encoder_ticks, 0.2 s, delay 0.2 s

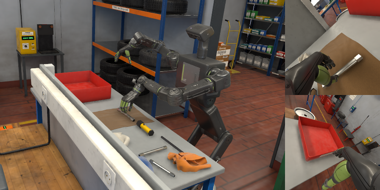R joints 66 105 -40 123 -105 95 -114, 325 -510 1134, 1 0 -100, 65 -76 0, 96, tips 15 -12 123, 21 106 124, 4 106 125, -13 107 122, -28 104 102. L joints 72 -9 -87 80 34 -88 84, 472 -165 902, 0 0 -100, -100 6 0, 28, tips 15 -25 125, 21 -68 126, 4 -68 125, -13 -68 122, -27 -70 109. Torso joints 431. Base. Camera 1355 1311 1670, -52 -77 -36, -84 53 8
2802,3243,1587,3444,849,3125,752,96,15,-12,123,21,106,124,4,106,125,-13,107,122,-28,104,102,2863,1950,1061,2955,2436,1044,3003,28,15,-25,125,21,-68,126,4,-68,125,-13,-68,122,-27,-70,109,431,0,0,2048

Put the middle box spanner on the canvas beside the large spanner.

2802,3243,1587,3444,849,3125,752,96,15,-12,123,21,106,124,4,106,125,-13,107,122,-28,104,102,2907,2106,1086,3112,2505,1090,2893,28,15,-25,125,21,-68,126,4,-69,125,-13,-68,122,-27,-70,109,431,0,0,2048
